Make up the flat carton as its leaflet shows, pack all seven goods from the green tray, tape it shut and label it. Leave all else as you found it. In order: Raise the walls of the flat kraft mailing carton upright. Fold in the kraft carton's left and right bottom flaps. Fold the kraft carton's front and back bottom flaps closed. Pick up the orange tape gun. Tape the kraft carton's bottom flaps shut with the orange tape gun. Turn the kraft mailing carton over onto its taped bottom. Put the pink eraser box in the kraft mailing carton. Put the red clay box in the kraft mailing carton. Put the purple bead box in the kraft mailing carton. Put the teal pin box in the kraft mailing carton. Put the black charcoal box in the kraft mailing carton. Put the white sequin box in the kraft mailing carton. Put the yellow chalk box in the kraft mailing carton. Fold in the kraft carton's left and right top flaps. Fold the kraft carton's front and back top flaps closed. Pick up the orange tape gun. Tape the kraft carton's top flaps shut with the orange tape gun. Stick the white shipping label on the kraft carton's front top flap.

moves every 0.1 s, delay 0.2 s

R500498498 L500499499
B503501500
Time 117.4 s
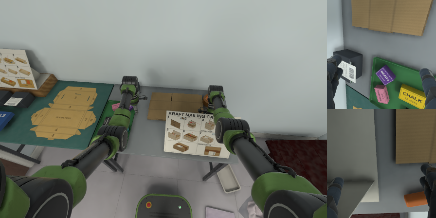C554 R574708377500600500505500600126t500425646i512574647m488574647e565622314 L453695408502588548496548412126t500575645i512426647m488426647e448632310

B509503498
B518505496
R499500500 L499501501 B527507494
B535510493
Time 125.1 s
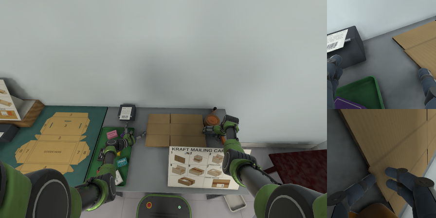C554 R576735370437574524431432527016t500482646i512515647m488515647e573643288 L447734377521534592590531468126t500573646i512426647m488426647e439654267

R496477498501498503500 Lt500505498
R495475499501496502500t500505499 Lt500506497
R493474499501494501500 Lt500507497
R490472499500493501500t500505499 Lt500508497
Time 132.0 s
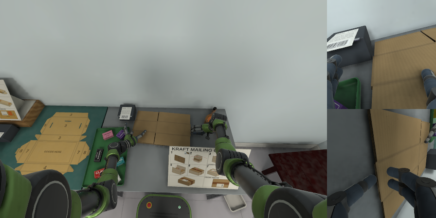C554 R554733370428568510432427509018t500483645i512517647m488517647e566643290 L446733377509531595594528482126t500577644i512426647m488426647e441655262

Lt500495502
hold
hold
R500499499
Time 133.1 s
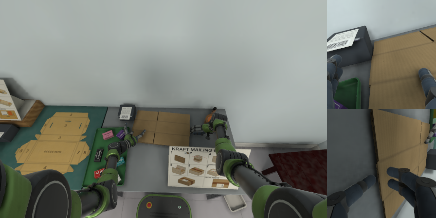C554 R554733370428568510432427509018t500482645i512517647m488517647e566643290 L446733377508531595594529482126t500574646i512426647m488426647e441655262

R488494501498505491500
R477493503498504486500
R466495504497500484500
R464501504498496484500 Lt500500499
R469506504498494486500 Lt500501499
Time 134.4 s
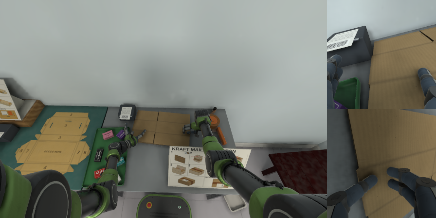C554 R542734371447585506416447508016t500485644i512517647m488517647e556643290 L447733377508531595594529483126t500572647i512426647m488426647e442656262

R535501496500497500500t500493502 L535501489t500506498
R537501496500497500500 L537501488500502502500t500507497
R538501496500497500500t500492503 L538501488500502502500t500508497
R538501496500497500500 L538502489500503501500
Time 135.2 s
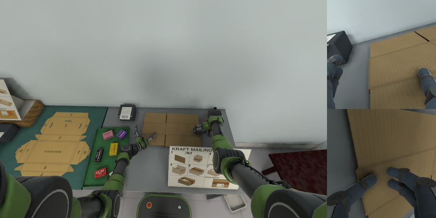C554 R563734371447585502415447503017t500483645i512517647m488517647e565641293 L469732372511531594593529479126t500574646i512426647m488426647e446656255

R513502497 L514503495
L508502496500501502500
R504498497t500491502 L501495498
R504491497500502501500t500491502 L495484499499502502500t500506496
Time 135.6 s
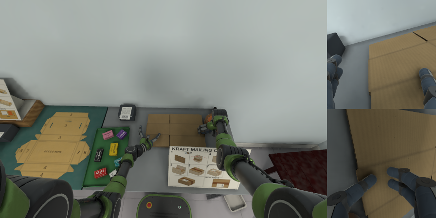C554 R569734371447585501415447501018t500483645i512517647m488517647e567640294 L474732370512531594593529479126t500575646i512426647m488426647e446657254

R509489497500506503500 L481480503499503502500
R514489498501512506500 L465482508499504502500t500500499
R518493498502516508500t500499500 L451489511499504502500t500496502
R520497499502518509500t500505499 L443495514499505502500t500495503
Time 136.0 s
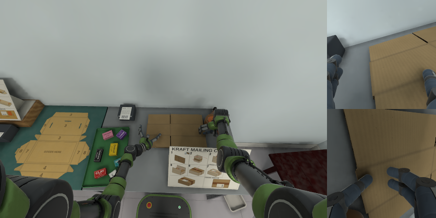C554 R570732370446584502416446503025t500475647i512517647m488517647e567642291 L473729370513532594593530477126t500580643i512426647m488426647e446657250

R521499499502519510500t500507499 L442497514499505502500
R522499499502520510500t500506499 L444498514499505502500
R518499499502516508500t500504499 L456498511
L473498506499502501500
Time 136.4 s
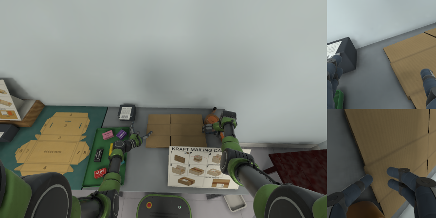C554 R577731370439578516424437519021t500479646i512517647m488517647e572642289 L455726375519533593590531471126t500576645i512426647m488426647e443656258

R505499499
hold
L499500499
hold
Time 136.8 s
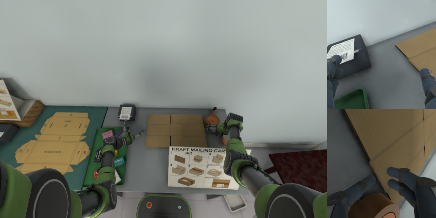C554 R581731370437574524431433526019t500481646i512517647m488517647e574643288 L446726377521534592589532468126t500575645i512426647m488426647e441655261

R500501499t500501500i500499500m500499500 L500502499
R498507500t500505498i500496499m500496499 L501511498500499499500
R497513501t500501500i500499500m500499500 L502521497
R496516501t500505498i500496499m500496499 L502525497500499498500
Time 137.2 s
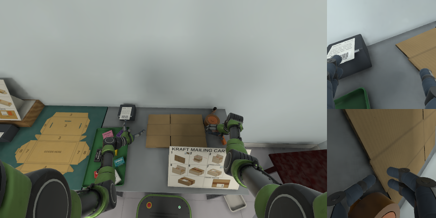C554 R581731370437574524431433526019t500482646i512517647m488517647e574642288 L446726377521534592589532468126t500575645i512426647m488426647e441655261

R496515501t500499500i500499500m500499500 L502522498500499499500
Rt500504499i500496499m500496499 L501514499
Rt500499501i500501500m500501500
Rt500499501
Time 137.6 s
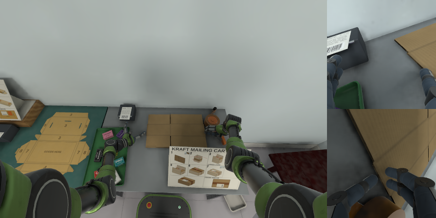C554 R580735371437574524431433526012t500485644i512514646m488514646e575640292 L446733376520534592590531469126t500575645i512426647m488426647e439655266

Ri500502501m500502501
hold
hold
L499501499
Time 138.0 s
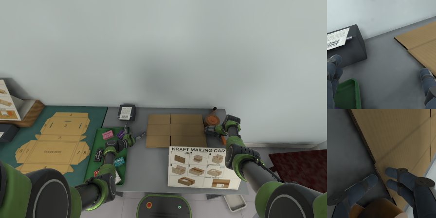C554 R579737371437574524431433526013t500485645i512515646m488515646e575639293 L446735376520534592590530469126t500575646i512426647m488426647e439654268

L499502499
hold
L500503498
hold
hold
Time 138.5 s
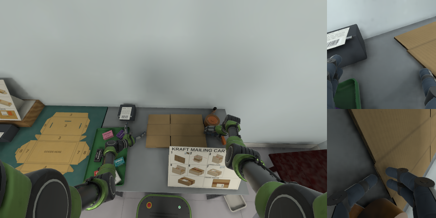C554 R579737371437574524431433526014t500484645i512515647m488515647e575639293 L446735376520534592590530469126t500575646i512426647m488426647e439654268

hold
R496500499 Lt500501499
R492500499
R488499499 L499503499
R487499499
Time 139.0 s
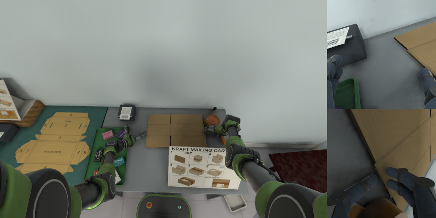C554 R579737371437574524431433526014t500484645i512515647m488515647e575639293 L446735376520534592591529469126t500574646i512426647m488426647e438654269

R488498499
R490498499 Lt500501500
R492495500500500501500
R493493499500500502500
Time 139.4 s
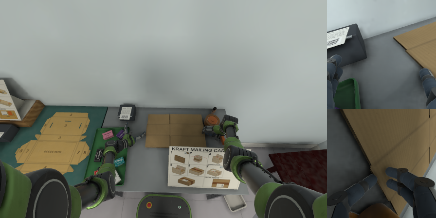C554 R576737371438574524430433526014t500484645i512515647m488515647e573641292 L446735377521534592591529469126t500575645i512426647m488426647e438654269

R494490499501500503500
R495489499501499504500t500504499 Lt500503499
Rt500506499 Lt500504498
Lt500505498
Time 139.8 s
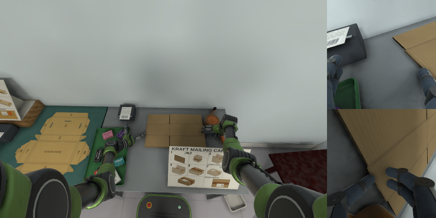C554 R574734372437573524431432526018t500480646i512515647m488515647e572642289 L446735377521534592591529469126t500573646i512426647m488426647e438654269

Rt500507499 Lt500506498
Rt500508498
Lt500507497
R496499499t500508498
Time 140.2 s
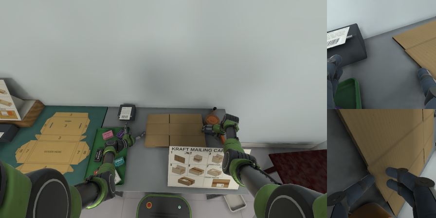C554 R574733371435572524432431525018t500480646i512515647m488515647e572642289 L446735377521534592590529469126t500572647i512426647m488426647e438654270

Rt500508498 Lt500508496
Rt500508498
Rt500508498 Lt500508496
R495500500t500508498 Lt500509496
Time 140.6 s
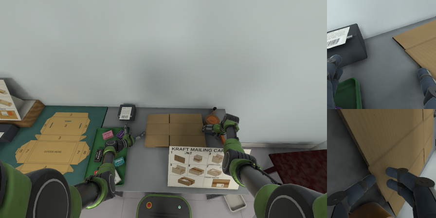C554 R574733371435572524432431525016t500482646i512515647m488515647e572643289 L446735377521534592590529469126t500573647i512426647m488426647e438654270

R493499500 L502503498
R491499500t500508498 Lt500510496
R489499499t500508497 Lt500510495
R489499499500500502500t500509497
R489499499 Lt500512494
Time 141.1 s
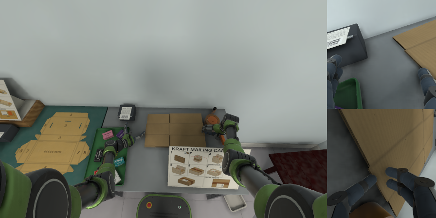C554 R574732372435572524432431525015t500483646i512515647m488515647e572643289 L445735377521534592590529469126t500572647i512426647m488426647e438654269

R490499499 Lt500514493
Lt500516493
Lt500517492
Lt500518492
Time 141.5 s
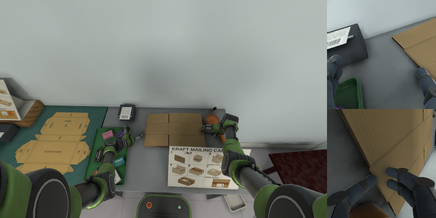C554 R573732372435572525433431525014t500484645i512515647m488515647e572643288 L445735377520534592590530469126t500570647i512426647m488426647e438654269

L504504498t500518491
Lt500519490
R492502499 Lt500520490
Rt500508498 Lt500520490
Lt500521489
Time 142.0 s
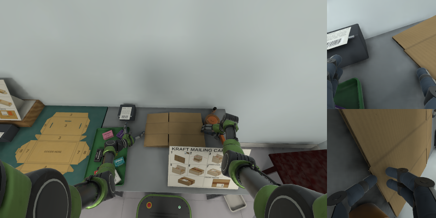C554 R573731372435572525433431525014t500484645i512515647m488515647e571643288 L445735377520534592590530469126t500571647i512426647m488426647e438654270

R492500499
R492493499501499503500 Lt500521488
R493485498501498503500 Lt500522488
R492479498501497503500
R491475499500495503500t500508499 Lt500522488
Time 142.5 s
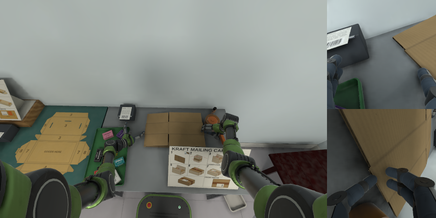C554 R573730372434571525433430525014t500484645i512515647m488515647e571643288 L445735377520534592590530469126t500572646i512426647m488426647e438654270

R487471499500493502500t500507499 Lt500522488
R484468499500491502500t500505499 Lt500522488
R479467499500491501500
R474466499500490502500t500503500 Lt500522488
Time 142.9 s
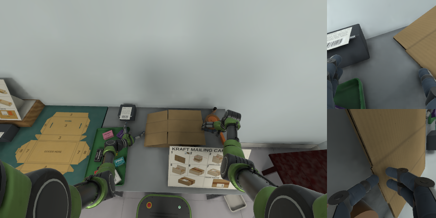C554 R571720371432570521432429520011t500488645i512515647m488515647e570645285 L445735377520533592590530470126t500574646i512426647m488426647e438654270

R468464499500490502500t500501500
R462462499500489503500t500500501
R454462499500490505500t500498501 L507504495t500521487
R447465499500492508500t500496502
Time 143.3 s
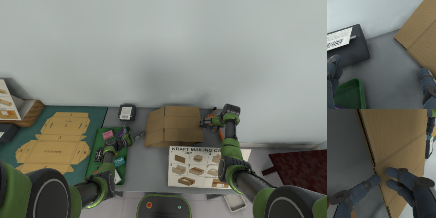C554 R563708372430570514431429512008t500490644i512515647m488515647e567646283 L445735378520533592590530470126t500575646i512426647m488426647e438654270

R440469499500495508500t500494502
R435475499t500492503
R433480500t500494502 Lt500514491
R432487500 Lt500510494
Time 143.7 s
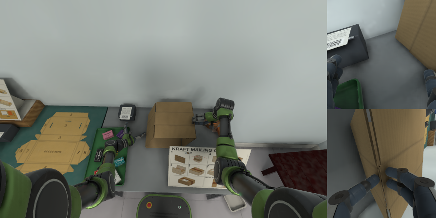C554 R546698371425565509435424508013t500485645i512515647m488515647e562647282 L446735377520533592591529470126t500584641i512426647m488426647e438654269

R436496500 Lt500506496
R442502500 Lt500504498
R453507500 Lt500501499
R465508500t500501499 Lt500500499
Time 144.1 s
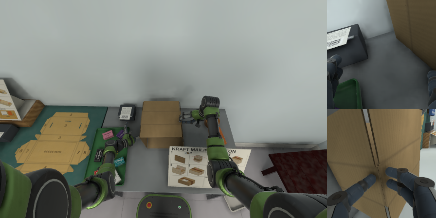C554 R527695371424565509436424508016t500482647i512515647m488515647e557648281 L446735377520533592591529470126t500586640i512426647m488426647e439654269

R479506500 L502503497t500498500
Rt500502499 Lt500497501
Lt500496502
R499500499t500502499 Lt500495503
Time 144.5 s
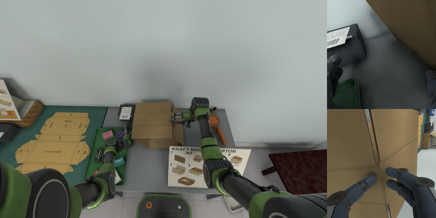C554 R516697371424565509436424508016t500482646i512515647m488515647e553648282 L446735377520534592591528469126t500583641i512426647m488426647e438654269

Lt500494503
L499503499500500503500t500492504
L499503499t500492504
Lt500491504
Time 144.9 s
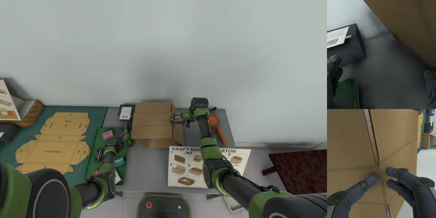C554 R516697372424564509436424508014t500484645i512515647m488515647e553648282 L447735376521534592591528469126t500581642i512426647m488426647e438654269

Lt500491504
L498502499t500490503i500504500m500504500
L491495492t500485502i500512500m500512500
Rt500500501 L482486483t500486501i500512500m500512500
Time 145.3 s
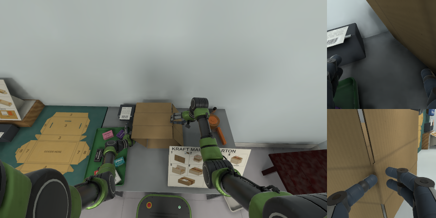C554 R516697372424564509436423508014t500484645i512515647m488515647e553648282 L447735376521534591591528468126t500577644i512426647m488426647e438654269

L474474474503501504500t500497500i500501500m500501500
L470465468505503505500t500489502i500508502m500508502
L471461468511507508500t500499500i500502500m500502500
L474461472516512512500t500494501i500505501m500505501
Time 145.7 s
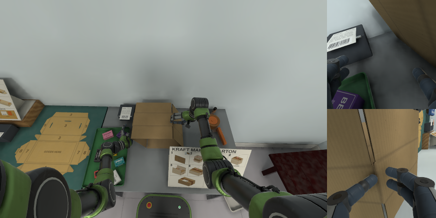C554 R516697371424564509436424508014t500484646i512515647m488515647e553648281 L441731370521534592590531468112t500564646i512435647m488435647e440655261

L479464478523517517500t500485501i500512501m500512501
L483467483528520520500t500471499i500522501m500522501
Rt500499500 L488471486531522521500t500505498i500497499m500497499
L490473488532524522500i500490498m500490498
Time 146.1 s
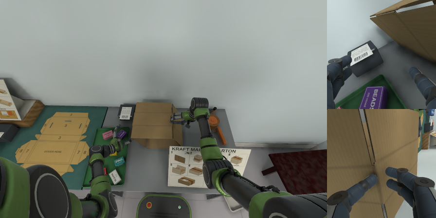C554 R516697371424564509436423508014t500484646i512515647m488515647e553648282 L433718363530520593579549464090t500552648i512445649m488445649e442657253

L492475490533524522500
L493476491533525522500
L494477492533525521500
L494477493533526521500
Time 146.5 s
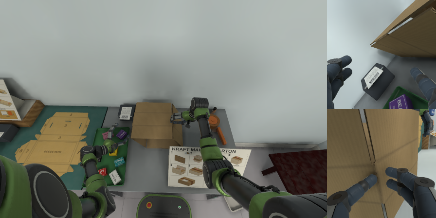C554 R516697371424564509436424508014t500484646i512515647m488515647e553648281 L430709359551498586555578469102t500560646i512441647m488441647e440656255

L495478493533526520500
R499500499 L495478493532526519500
R495505498 L495479494531525519500
R489510498500499500500 L495480494530525518500
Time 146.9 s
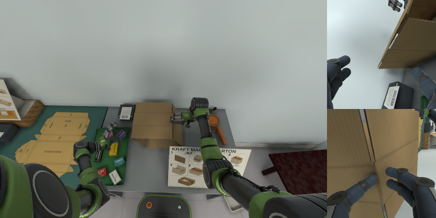C554 R516697371424564509436424508014t500484646i512515647m488515647e553648281 L429702356575485565528595489104t500561646i512440647m488440647e433655262

R485514497 L495481495529524516500
R483514498500500500500 L496483495526523515500
R483514499500502500500 L496484496523520513500
R484514499 L497486496520518512500
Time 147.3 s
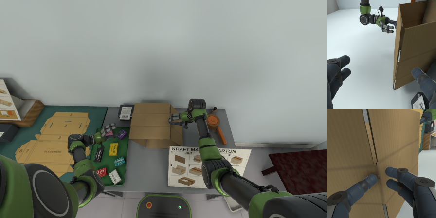C554 R512700371424565508436424507014t500484646i512515647m488515647e552648281 L428696354592485536510598517104t500561646i512440647m488440647e427652269

R484514499501503500500 L498490497514513508500
R485513498501503500500t500500499
R489509498500503500500
R494505498
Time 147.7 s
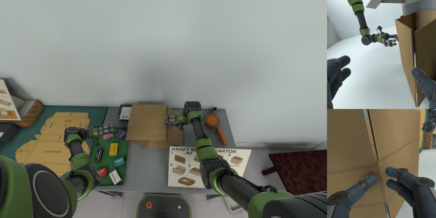C554 R507705371424565510436424509014t500484646i512515647m488515647e551648281 L427692353598491516503593536104t500561646i512440647m488440647e423650274

L501499499501500500500
Rt500498501
hold
Rt500497502 L501499499
R500500499
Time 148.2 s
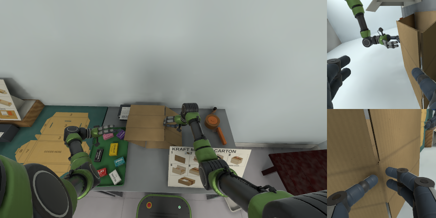C554 R505707371425565512436424510012t500486644i512515647m488515647e550648281 L427692352599491514503593537104t500561646i512440647m488440647e422649275

hold
Rt500496502 L502498498
hold
Rt500495502
L502499499
hold
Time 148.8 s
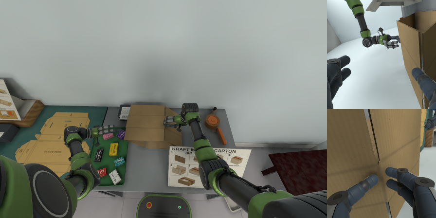C554 R505707371425565512436424510013t500486645i512515647m488515647e550648281 L427691352599491515503593537104t500561646i512440647m488440647e423649275

Rt500494502
hold
R503497498
R509489495t500494502
R517481493t500495502
R526477494501499500500
R532478495t500499500
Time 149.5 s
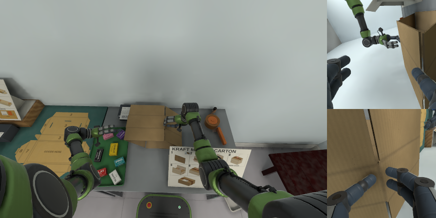C554 R506705370425565511436424510018t500481647i512515647m488515647e551648280 L427692352599491515503593537104t500561646i512440647m488440647e423650275

R535482496t500503499
R537483497t500504498
R538485498
R538486497t500503499
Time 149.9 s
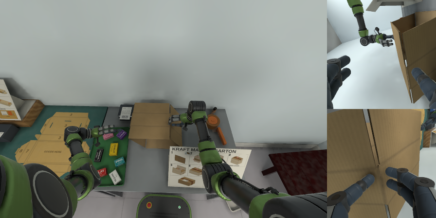C554 R516699369425565511436424509018t500480647i512515647m488515647e554650278 L427691352599491515503593537104t500561646i512440647m488440647e423650275

R539489497
R539492497t500501500
R539497497
R539501497
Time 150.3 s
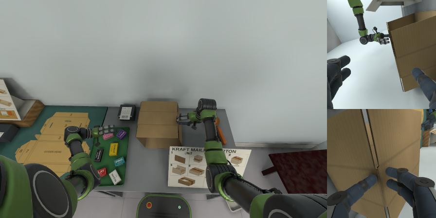C554 R526695369425565511436424509014t500484646i512515647m488515647e556650277 L427691352599491515503593537104t500561646i512440647m488440647e423650274

R539505497
R535505498
R524504498
hold
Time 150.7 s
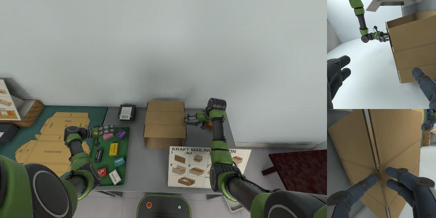C554 R539695368424565511436424509014t500484646i512515647m488515647e560650277 L427691352599491515503593537104t500561646i512440647m488440647e423650275

R504500498500500500500
hold
R500499499
hold
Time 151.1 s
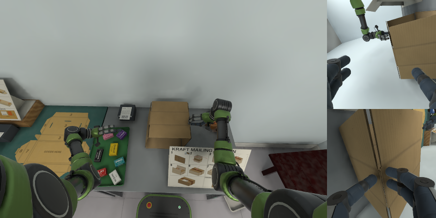C554 R544696368424565511436424509014t500484646i512515647m488515647e562649278 L427691352599491515503593537104t500561646i512440647m488440647e423650275

R506502500
R512504501
R520508500
R525510499
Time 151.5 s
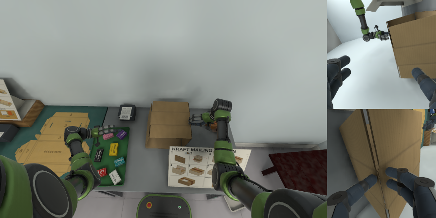C554 R545696368424565511436424509014t500484646i512515647m488515647e562649278 L427691352599491515503593537104t500561646i512440647m488440647e423650275

R527513498500501500500
R526514498500502500500
R521513498
R516512498500502500500
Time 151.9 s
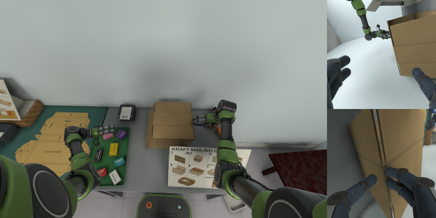C554 R553699368424564511436423509015t500484646i512516647m488516647e564649279 L427691352599491515503593537104t500561646i512440647m488440647e423650275

R509509498
Ri500498500m500498500
R501502499500501499500
hold
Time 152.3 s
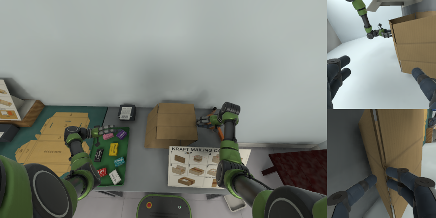C554 R558703368424564513437423511015t500484646i512516647m488516647e566648280 L427691352599491515503593537104t500561646i512440647m488440647e423650275

Rm500499500
hold
R505496500t500494500i500506500m500507500 L503500502
R517486501501499499500t500485500i500517499m500517499 L511502509499499500500
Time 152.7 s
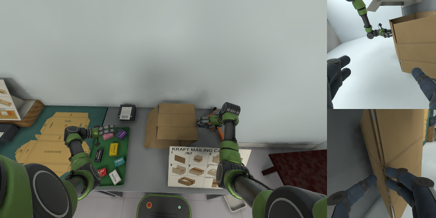C554 R558703368425565513436424511013t500484646i512515647m488514647e566648279 L427691352599491515503593537104t500561646i512440647m488440647e423650275

R531480505502497496500t500478500i500526499m500526499 L520505517499498500500
R544482512505493491500t500474500i500528500m500528500 L527507523499497500500
R552491520508489485500t500473499i500527500m500527500 L531508527499496500500
R554502529511483478500t500472499i500527500m500527500 L534508529499495501500
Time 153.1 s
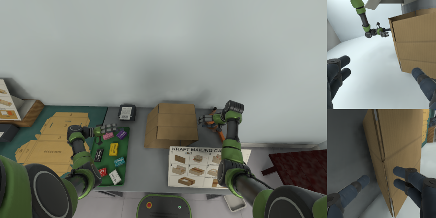C554 R564699369426566513434425509048t500468646i512532646m488532646e568648280 L431693356598491516503593536104t500561646i512440647m488440647e424649276

R552510535513479473500t500472499i500525500m500525500 L535508530499495501500
R548516539513476470500t500480501i500520500m500520500 L535508530499495501500
R544518538512475470500i500513499m500513499 L533507528499495500500
R539517536510476471500t500495500 L530507525499495500500
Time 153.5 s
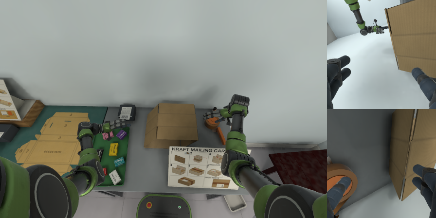C554 R582701380444582509418446484120t500430646i512568647m488568647e572642290 L443696367597492521500594535105t500561646i512440647m488440647e427649280

R531514529508480475500 L525506520499496501500
R519508518506487483500i500501500m500501500 L516503512
hold
hold
